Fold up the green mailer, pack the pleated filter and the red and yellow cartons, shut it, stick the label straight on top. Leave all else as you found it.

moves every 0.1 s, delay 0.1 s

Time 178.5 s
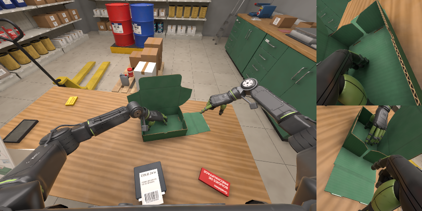C548 R583627350490599501401490503071t515488623i516605623m506543575r490540566l479539560e619576280 L503648341503600502407503464096t515513622i521396625m504396625r488393622l472396602e417594290 E499548

R500505502t500516501i499481497 L500513497m499490500
R499509503499501499500t500515498i500484495 Lt500496501
R498511503t500511493i501486484 Lm500495500
R498511502t500512485i501489486 Lm500496500
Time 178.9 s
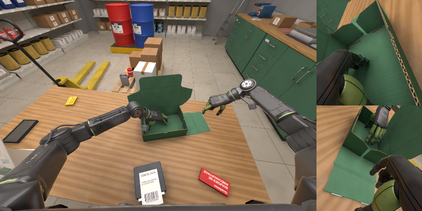C548 R583629351490599500401490503047t515503624i515587622m506543575r490540566l479539560e618577281 L503647341502600502407503464096t515512622i521396625m504391625r488393622l472396602e417594290 E499548

R498510501500501500500t500510485i501489490 Lm500497500
R498510501t501511489i501491497 Lm500498500
R498510501t501509495i501495499 Lm500499501
R498510501500501500500t500502499m500500499r500500499l500500499 Lm500500501
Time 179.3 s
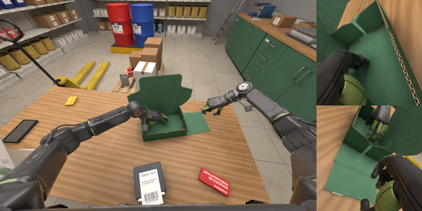C548 R582634351490600500401490505026t516517608i516573608m506543575r490540566l479539560e617579281 L503648341502600502407503464096t515512622i521396625m504390625r488393622l472396602e418594290 E499548

R498510501t500507498i501491497m500500497r500500497l500500498
R498510502t501502500i500499500m500501500r500501500l501500500 Lm500501501
R498510501500501500500t501502500m500500501r500500501 Lt501496501m500502501
R498510501l500500501
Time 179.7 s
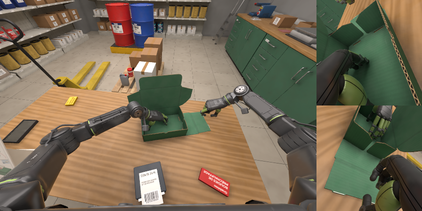C548 R581638352490600500401490506017t516523606i517567606m506543573r490540564l478539559e615581282 L503648341502600502407503464096t515512622i521396625m504390625r488393622l472396602e418594290 E499548

R498510501 Lm500503502
R498510501e497501502 L498513496
R498510501 Lm500504502
R499510501501501500500 Lm500504502
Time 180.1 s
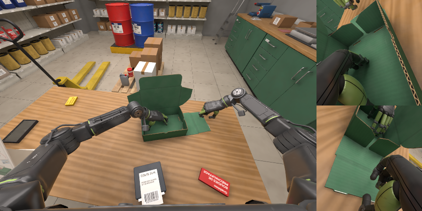C548 R580643352490600500401490507018t517524606i517570607m506543574r490540566l478539560e613582282 L503648341502600502407503464096t515512622i521396625m504390625r488393622l472396602e418594290 E499548

R499511500 Lm500505502
R500510500500500500500 Lm500506502
R500508499
R500506499 Lm500507502
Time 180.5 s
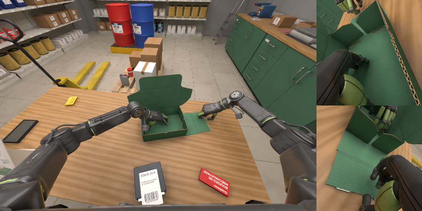C548 R580648352490600501401490507018t517524606i517570607m506543574r490540566l478539560e612584283 L503648341502600502407503464096t515513622i521396625m504391625r488393622l472396602e418594290 E499548

R499506500
R499506500
Lm501508502
L497514496
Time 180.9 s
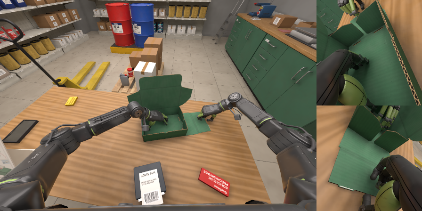C548 R580651352490600500401490507018t517524606i517570607m506543574r490540566l478539560e611585283 L503648341502600502407503464096t515513622i521396625m504391625r488393622l472396602e418594290 E499548

Lm501509502
hold
R500499500 Lm500509503
Lm500510503
hold
R500500501
Lm501511503
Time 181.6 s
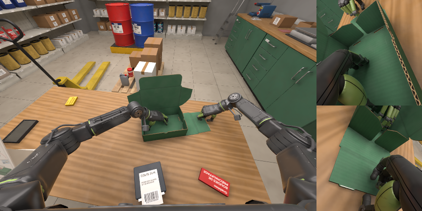C548 R580651352490600500401490507018t517524606i517570607m506543574r490540566l478539560e611585283 L504648341502600502407503464096t515513622i521396625m504392625r488393622l472396602e418595290 E499548

Lt500494501
hold
Lm500512503
hold
R499500499 Lm500513503
R498502498
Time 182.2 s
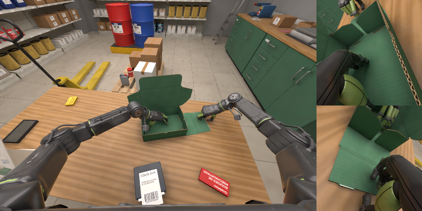C548 R580651353490600501401490507018t517524606i517570607m506543574r490540566l478539560e610585284 L504648341503600502407503464096t515513622i521396625m504392625r488393622l472396602e418595290 E499548

R498503498 Lm501513503
R499504499
R500499500 Lm501514503
hold
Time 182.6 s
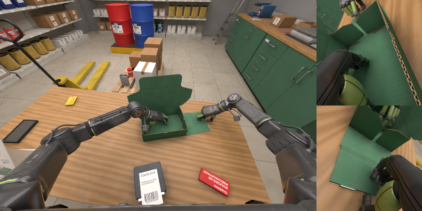C548 R580652352490600501401490507018t517524606i517570607m506543574r490540566l478539560e610586283 L504648341503600502407503464096t515513622i521396625m504392625r488393622l472396602e418595290 E499548

Lt499494501
hold
Lm501514503
hold
Lt499494502
R496500499 Lm501515503
R493500499
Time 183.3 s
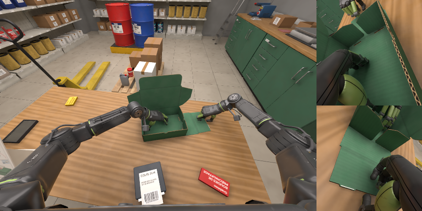C548 R580652352490600500401490507018t517524606i517570607m506543574r490540566l478539560e610586283 L504648341503600503407504464096t515514622i521396625m504393625r488393622l472396602e418595290 E499548

R492500498501500500500 Lt499494501
R492500498 Lm501514502
R492501498t500501500
R493501499 Lm501513502
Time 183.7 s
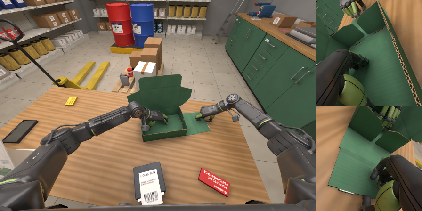C548 R578652352490600502401490507019t516522607i517570607m506543574r490540566l478539560e611586282 L504648341503600503407504464096t515514622i521396625m504394626r488393622l472396602e417595290 E499548

Rt501503499
Lt500494501
hold
Rt501504499
hold
R493500499499500502500t501505498
R493496499500500505500 Lt500494502
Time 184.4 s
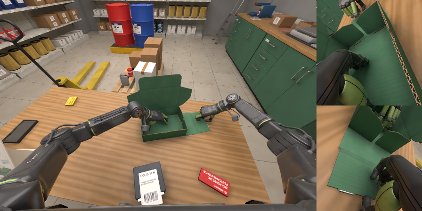C548 R577652352490600501401490507020t516521607i517570607m506543574r490540566l478539560e610586282 L503648341503600503407503464096t515513622i521396625m504394625r488393622l472396602e417595290 E499548

R493492499501500508500t502506498
R494488499501500511500t502507498 Lm501512502
R494486499500499512500 Lt500494501m501510502
R494486499500499513500t501508497
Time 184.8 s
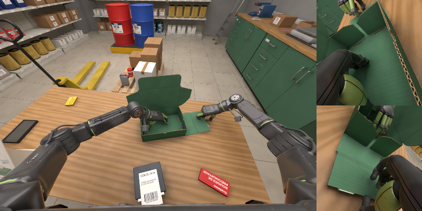C548 R577649352481598502402480507020t517521607i517570607m506543574r490540566l478539560e611587282 L503648341503600503407504464096t514514622i521396625m504396625r488393622l472396602e417595290 E499548

R493486499501500514500 Lt501494501m501509502
R492486499501500515500t501508497
R491487499501500514500 Lm501509502
R492492499501500509500t501507499 Lm501508503
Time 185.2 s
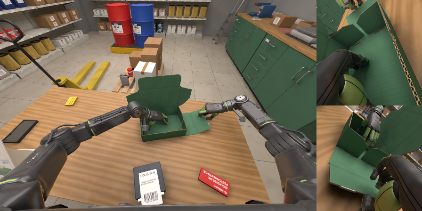C548 R575642351459591503409459507018t517524605i517570607m506543574r490540566l478539560e610588282 L503648341503600503407503464096t515513622i521396625m504395625r488393622l472396602e417595290 E499548

hold
hold
Lm501507503
R494500500t501504501 Lt501495501
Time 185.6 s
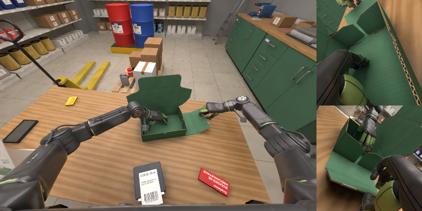C548 R575641351455589504411455506016t517526604i517570607m506543574r490540566l478539560e609589282 L503648341503600503407504464096t515513622i521396625m504395625r488393622l472396602e417595290 E499548

R491495499500499505500t501503502
R488489499500499509500t500502503 Lm501506502
R485487498500500507500
R483489498t500501503
